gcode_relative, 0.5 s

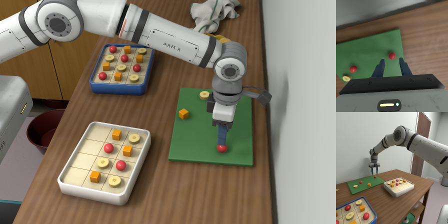R 771 0 73, -2 0 -100, -13 -99 0, 41. Base. Camera 756 -776 840, -12 74 -67, 99 13 -3

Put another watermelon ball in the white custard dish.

G91 G1 X1.6 Y-0.4 Z-6.8
